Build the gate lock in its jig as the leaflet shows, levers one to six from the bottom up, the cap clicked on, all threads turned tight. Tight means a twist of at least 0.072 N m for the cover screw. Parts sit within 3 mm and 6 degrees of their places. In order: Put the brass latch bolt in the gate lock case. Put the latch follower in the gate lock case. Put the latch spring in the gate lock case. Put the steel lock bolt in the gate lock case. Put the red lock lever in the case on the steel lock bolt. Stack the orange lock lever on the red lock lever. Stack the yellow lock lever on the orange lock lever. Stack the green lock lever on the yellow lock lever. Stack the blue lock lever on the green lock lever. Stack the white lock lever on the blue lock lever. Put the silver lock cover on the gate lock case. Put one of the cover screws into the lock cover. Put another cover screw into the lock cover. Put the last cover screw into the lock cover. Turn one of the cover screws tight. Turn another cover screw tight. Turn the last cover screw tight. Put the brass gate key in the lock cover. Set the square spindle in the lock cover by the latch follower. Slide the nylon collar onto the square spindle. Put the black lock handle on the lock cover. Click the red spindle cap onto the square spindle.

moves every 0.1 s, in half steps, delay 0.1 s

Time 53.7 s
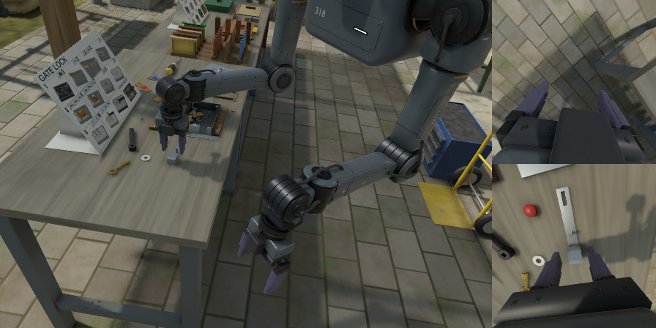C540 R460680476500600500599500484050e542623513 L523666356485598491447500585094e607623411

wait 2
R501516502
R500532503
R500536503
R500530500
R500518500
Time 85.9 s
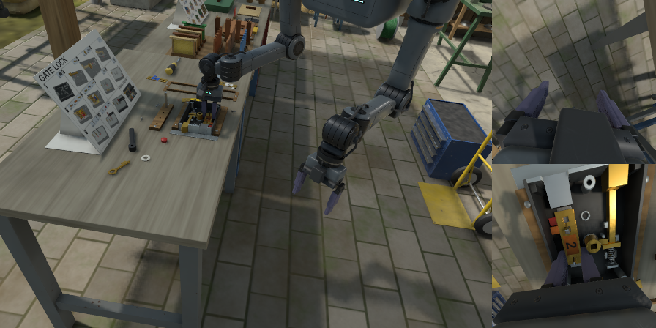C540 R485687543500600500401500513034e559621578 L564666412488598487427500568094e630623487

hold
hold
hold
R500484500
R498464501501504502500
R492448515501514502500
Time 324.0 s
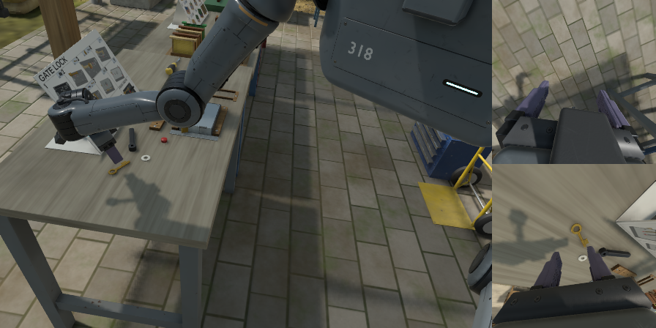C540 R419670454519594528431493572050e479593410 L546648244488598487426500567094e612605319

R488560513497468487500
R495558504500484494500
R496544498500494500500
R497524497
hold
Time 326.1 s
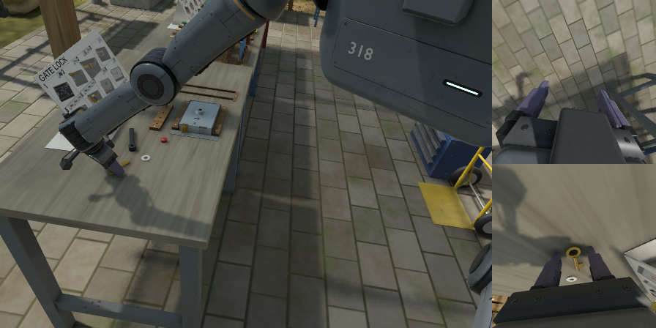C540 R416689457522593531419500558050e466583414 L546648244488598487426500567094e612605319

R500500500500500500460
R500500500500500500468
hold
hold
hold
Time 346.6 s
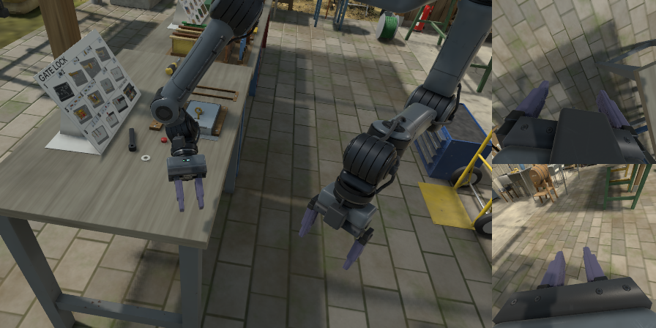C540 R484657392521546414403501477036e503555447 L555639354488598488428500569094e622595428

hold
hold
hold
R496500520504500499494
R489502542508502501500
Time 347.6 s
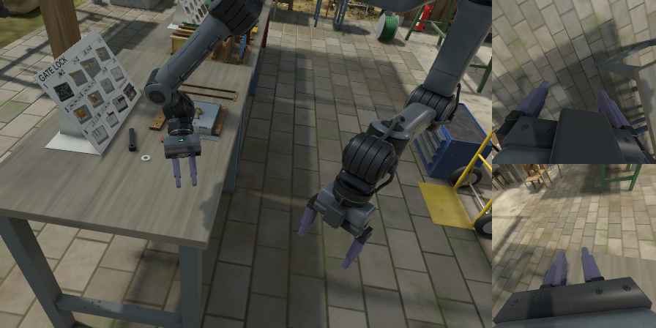C540 R478658415519560422402505481030e503555447 L555639354488598488428500569094e622595428

R470504609521504500500e461496519
R467504608521504500500e446490523
R470504606521504500500e445486525
R473504606521504500500e453490525
R472504607523504499500e454490527
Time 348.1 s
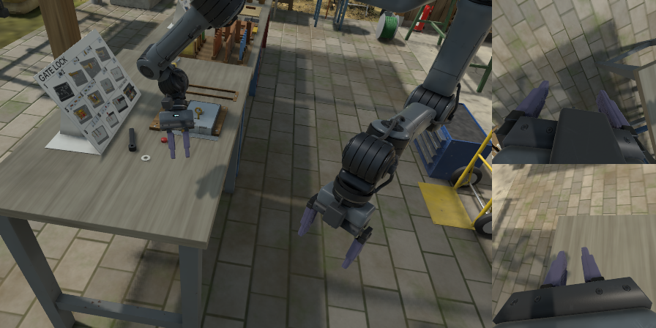C540 R470659445515575435401509486030e492553452 L555639354488598487428500569094e622595428

R470504609523506499500e457492530
R470504609523506501500e467500529
R472504607521506503500e474504528
R472504607523506501500e462496533
R470502609523506501500e462496536
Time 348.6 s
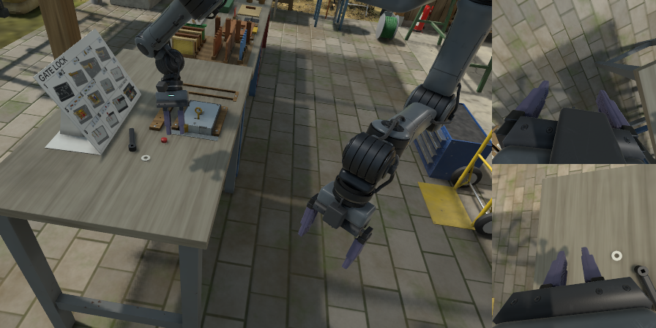C540 R462661475512587451401510494030e482552460 L555639354488598487428500569094e622595428

R469500607523506501500e474504534
R472502607523506501500
R472502607521506503500
R471502610521506503500
R470502609521506503500
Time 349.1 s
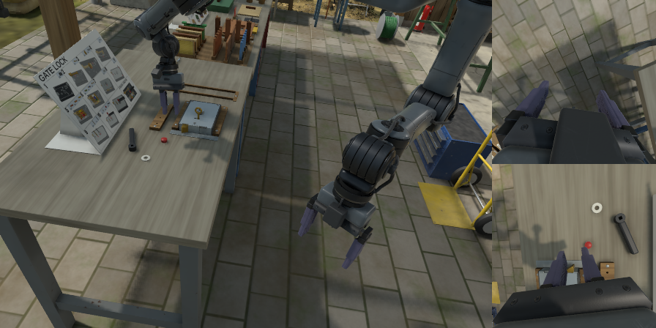C540 R454661505508595470400509502030e475553470 L555639354488598487428500569094e622595428

R470502609521506503500
R470502609522508504500
R470502609522508504500
R472502607521506506500
R473504603520506504500
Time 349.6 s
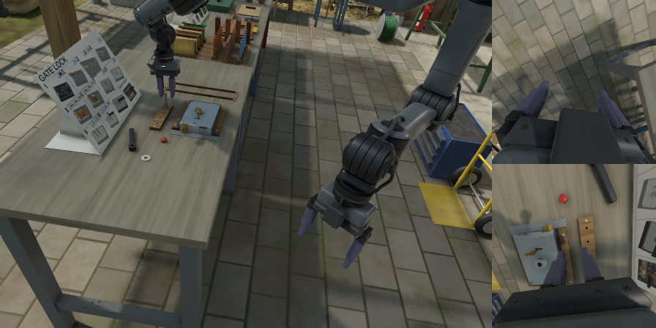C540 R446661535503599489401504510030e470558482 L555639354488598487428500569094e622595428

R476508591517506504500
R483520560511504504500
R492528528507502502500
R498520507
hold
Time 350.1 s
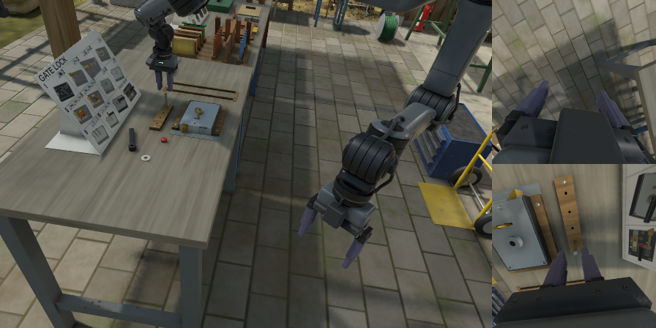C540 R441666552501600500401501514030e469562493 L555639354488598487428500569094e622595428

R500500500
hold
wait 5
R501500502
hold
hold
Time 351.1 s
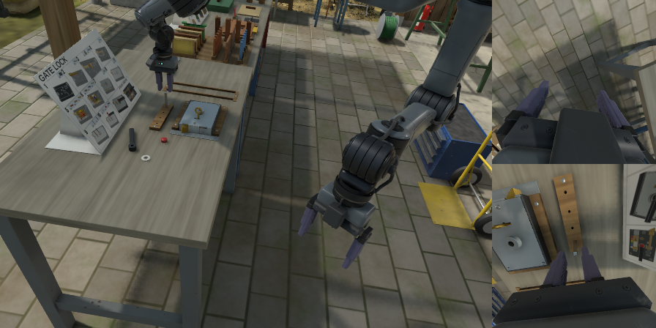C540 R442666552500600500401500514030e470562493 L555639354488598487428500569094e622595428

hold
R498512504
R497522505
R500528506
R500532503
R500530500
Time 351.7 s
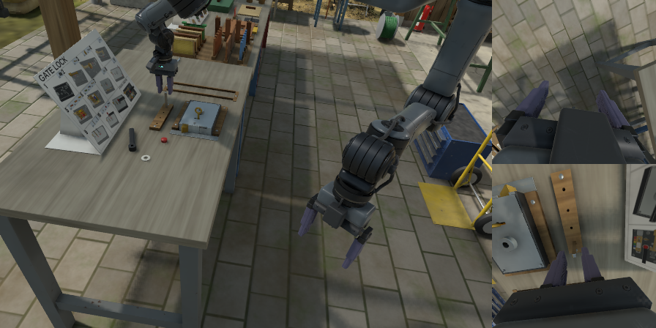C540 R441670553501600500401501514030e470564495 L555639354488598487428500569094e622595428

R500522500
R500512500
hold
hold
R499500498500500500470
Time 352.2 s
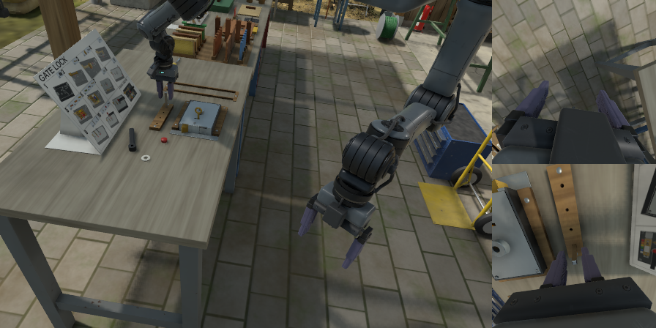C540 R441675553501600500401501514030e471566498 L555639354488598487428500569094e622595428

hold
hold
hold
hold
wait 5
R500482500
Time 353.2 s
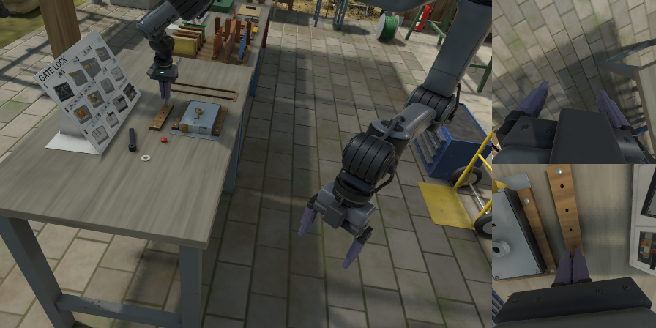C540 R441675553501600500401501514007e471566498 L555639354488598487428500569094e622595428

R500460500
R500438500
R503420500
R507408499
R519412491e487466464
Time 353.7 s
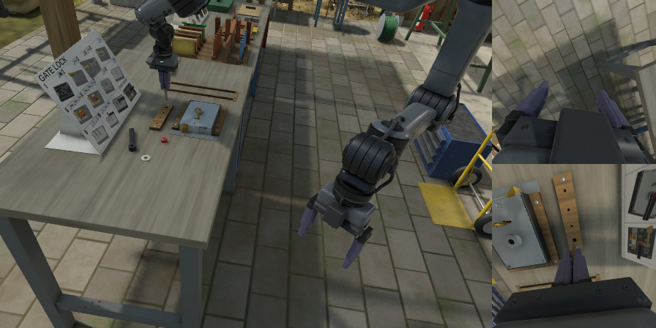C540 R442662553500600501401500514007e469561492 L555639354488598487428500569094e622595428

R549438481e490462455
R579470468e506476449
R595492462e525496446
R597500462
R594506465500500500500
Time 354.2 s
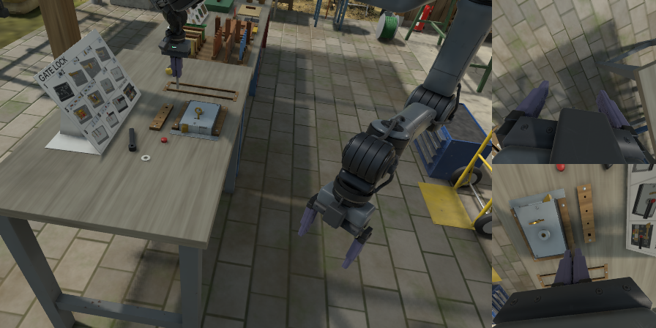C540 R457648547500600500401500514007e470555479 L555639354488598487428500569094e622595428

R586518467
R561542476
R532562488e540538491
R512560495
R504544499
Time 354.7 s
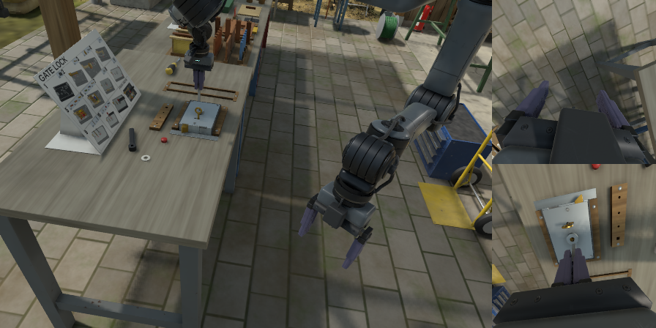C540 R476657540500600500401500514007e481561470 L555639354488598487428500569094e622595428

R497520500
hold
R500500500
R500500500
hold
hold
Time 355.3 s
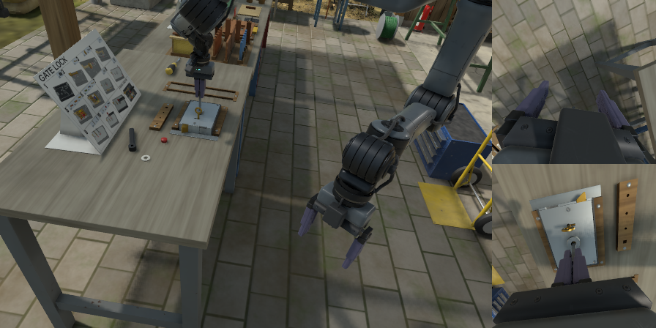C540 R476663539500600500401500514007e483564470 L555639354488598487428500569094e622595428

hold
R500514500
R502528499498500501500
R502532499
R500530500
R499516498
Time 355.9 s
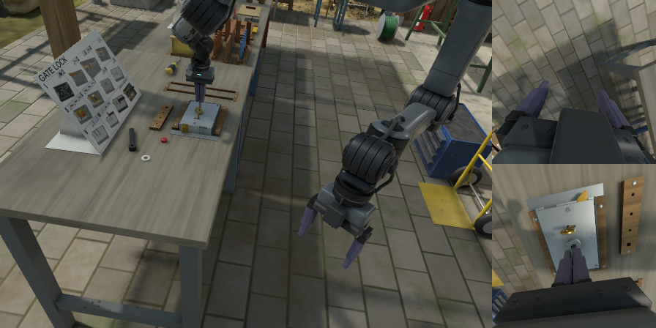C540 R476668539500600500401500514007e484566471 L555639354488598487428500569094e622596428

hold
R500500500
hold
hold
R500510500
R500520500e514514504
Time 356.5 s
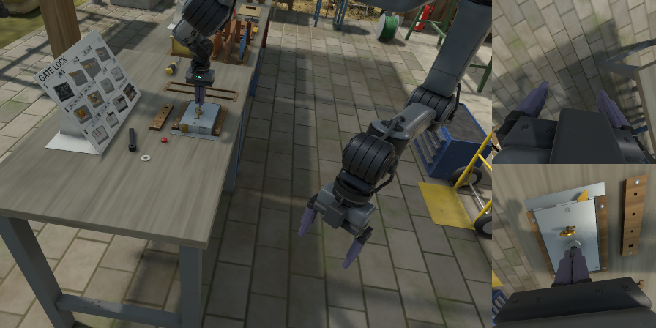C540 R476670539500600500401500514007e485566472 L555639354488598487428500569094e622595428

R500526500e520520504
R500524500e520518504
R500514500e513510502
hold
hold
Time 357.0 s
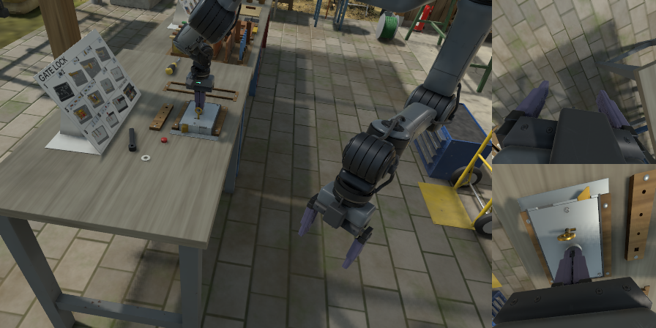C540 R476675539500600500401500514007e489570473 L555639354488598487428500569094e622595428

hold
hold
R500500500500500500511
hold
hold
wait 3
